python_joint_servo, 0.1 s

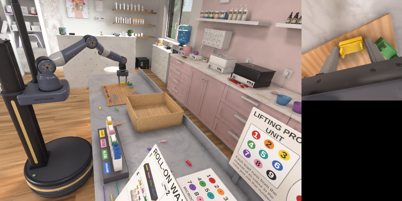R joints -19 71 45 0 64 -64, 650 200 34, 0 0 -100, 99 -13 0, 57. Torso joints 581. Base. Camera 349 -1290 645, 34 81 -47, 93 -35 7
arm.servo_j([-0.326, 1.235, 0.793, 0.000, 1.115, -1.112])
arm.gripper.move(0.057)
torso.move(0.581)
base.move(0.000, 0.000, 0.000)

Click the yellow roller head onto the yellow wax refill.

arm.servo_j([-0.326, 1.251, 0.793, 0.001, 1.096, -1.112])
